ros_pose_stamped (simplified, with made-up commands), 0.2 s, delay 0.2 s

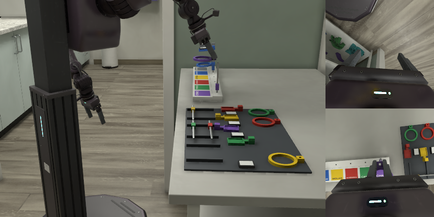R 454 -289 1003, 35 -35 -87, -71 -70 0, 17. L 220 269 638, 30 0 -96, 0 100 0, 110. Base. Camera -684 -1293 1305, 62 72 -33, 76 -66 -1
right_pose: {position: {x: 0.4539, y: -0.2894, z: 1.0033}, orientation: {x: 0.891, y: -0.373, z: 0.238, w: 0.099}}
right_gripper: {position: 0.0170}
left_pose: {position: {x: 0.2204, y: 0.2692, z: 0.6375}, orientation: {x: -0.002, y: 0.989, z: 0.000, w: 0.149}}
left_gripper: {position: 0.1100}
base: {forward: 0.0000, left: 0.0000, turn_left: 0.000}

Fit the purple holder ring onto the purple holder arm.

right_pose: {position: {x: 0.4592, y: -0.2970, z: 1.0018}, orientation: {x: 0.889, y: -0.377, z: 0.241, w: 0.099}}
right_gripper: {position: 0.0000}
left_pose: {position: {x: 0.2203, y: 0.2690, z: 0.6376}, orientation: {x: -0.002, y: 0.989, z: 0.000, w: 0.149}}
